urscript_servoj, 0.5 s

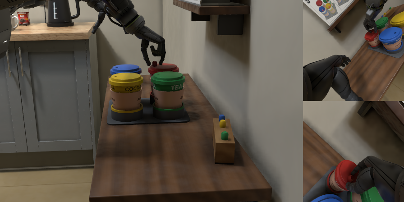R joints 110 5 -117 88 -111 64 -87, 571 57 139, 4 -1 -100, 100 -1 4, 13, tips 12 21 104, 13 57 105, 5 36 61, -9 34 54, -18 32 49. L joints 121 88 -109 131 80 -66 32, 430 300 201, 0 0 -100, -97 26 0, 81, tips 13 23 96, 18 -102 96, 3 -102 97, -11 -102 95, -23 -97 78. Torso joints 661. Base. Camera 472 -1075 370, 7 95 -30, 100 -8 -1
servoj([1.9213, 0.0845, -2.0347, 1.5409, -1.9349, 1.1085, -1.5167]) # right
rq_move(213) # right
set_thumb([0.012, 0.021, 0.104]) # right
set_index([0.013, 0.057, 0.105]) # right
set_middle([0.005, 0.036, 0.061]) # right
set_ring([-0.009, 0.034, 0.054]) # right
set_little([-0.018, 0.032, 0.049]) # right
servoj([2.1073, 1.5287, -1.9011, 2.2951, 1.3901, -1.1460, 0.5597]) # left
rq_move(0) # left
set_thumb([0.013, 0.023, 0.096]) # left
set_index([0.018, -0.102, 0.096]) # left
set_middle([0.003, -0.102, 0.097]) # left
set_ring([-0.011, -0.102, 0.095]) # left
set_little([-0.023, -0.097, 0.078]) # left
set_torso([0.661])
set_base([0.000, 0.000, 0.0000])

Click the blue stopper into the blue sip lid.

servoj([1.9597, 0.1280, -2.0140, 1.5550, -1.8962, 1.1154, -1.5735]) # right
rq_move(214) # right
set_thumb([0.013, 0.021, 0.104]) # right
set_middle([0.005, 0.036, 0.062]) # right
set_ring([-0.009, 0.034, 0.055]) # right
set_little([-0.018, 0.033, 0.050]) # right
servoj([2.1073, 1.5281, -1.9010, 2.2957, 1.3898, -1.1464, 0.5608]) # left
set_thumb([0.012, 0.024, 0.095]) # left
set_middle([0.003, -0.103, 0.097]) # left
set_ring([-0.011, -0.102, 0.094]) # left
set_little([-0.024, -0.099, 0.077]) # left
set_base([0.000, 0.000, 0.0003])
